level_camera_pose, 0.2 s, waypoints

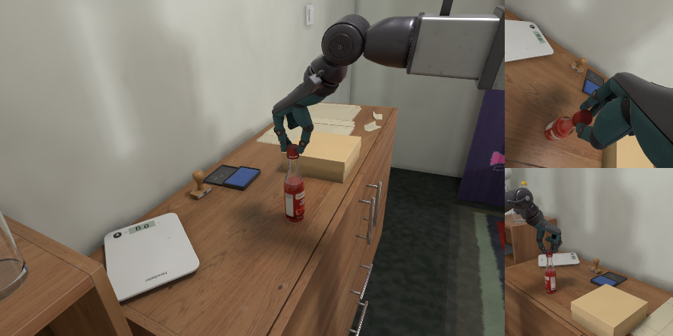R 61 268 600, 3 100 -3, -75 4 65, 18, tips 15 29 122, 24 63 123, 6 62 122, -8 29 64, -17 31 56. Camera 457, -4 46 89, 100 9 0
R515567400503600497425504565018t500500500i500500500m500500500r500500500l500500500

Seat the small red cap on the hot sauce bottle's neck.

R515568400503600496450505586004t504526490i497486496m500489496r500499499l500500501
